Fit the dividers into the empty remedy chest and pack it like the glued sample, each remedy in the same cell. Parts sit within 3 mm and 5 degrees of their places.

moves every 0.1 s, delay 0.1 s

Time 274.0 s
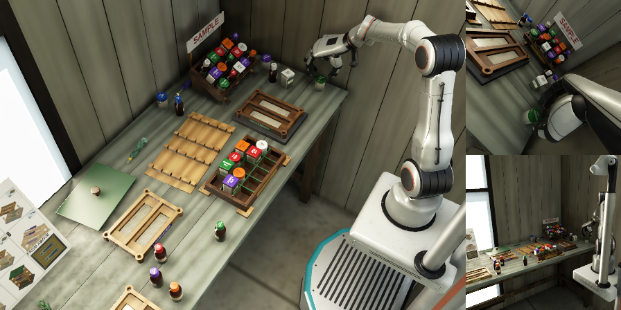C552 R586801592508598519408500539046t521533677i534600678m509600678r486557594l470555585e631690481

R500511499
R500513499
R500511498
R500507498
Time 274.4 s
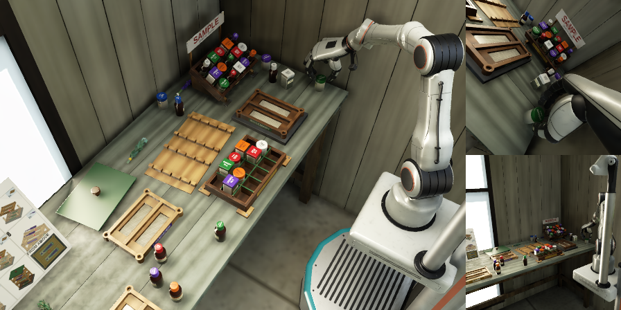C552 R586805592508598518408500539046t521533677i534600678m509600678r486557594l470555585e631691483

R500503499
hold
hold
Rt500503500i500499500m500497500
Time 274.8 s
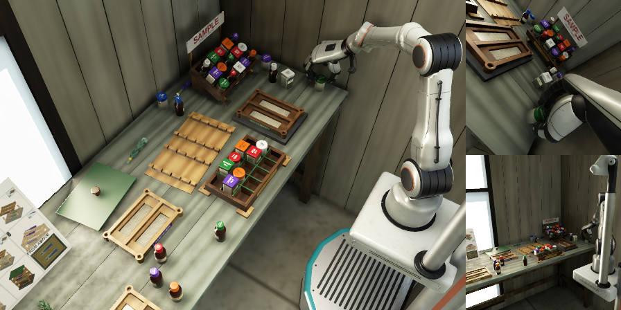C552 R586807592508598518408500539046t521533677i534600678m509600678r486557594l470555585e631692483

Rt500505500i500496500m500495500
Rt500505500m500495500
Rt500504500i500496500m500494500
Rt500504500i500496500m500495500
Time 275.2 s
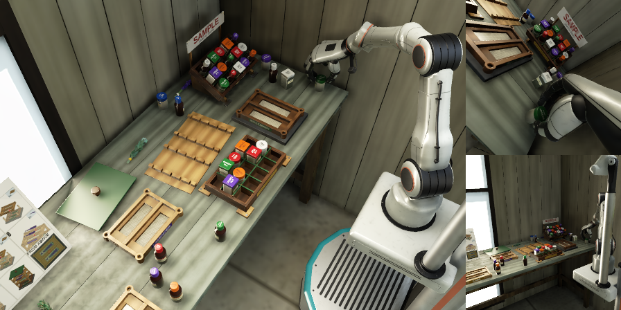C552 R586807592508598519408500539037t522537677i534596678m509595678r486557594l470555585e631692483

Rt500499500m500498500
Ri500496500m500500499
Rt500505499i499500500m500497499
Rt501513497i499498499m500494498r500500497l500501497
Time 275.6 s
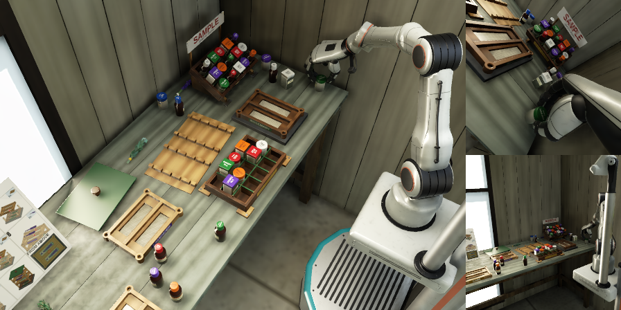C552 R586807592508598519408500539035t521536677i534593678m509594678r486557594l470555585e631691483

Rt501515497i499497499m500493498r500500496l501500496
Rt501513497i499495499r500500496l501501496
R500494499m499492498r500500496l501501496
R500488499r500500496
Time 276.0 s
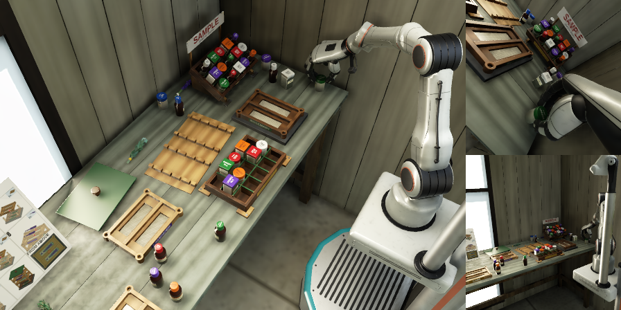C552 R586807591508598518408500539032t522539676i534593678m509593678r486557589l470556580e631691483

R500479499t500513497i499494498m500492497r499500496l500501497
R500474499t500514497r499501496l500501497
R500478499t500516496m500491496r500501496l500501497
R501486499t501517496i499493499r500501496l500501497
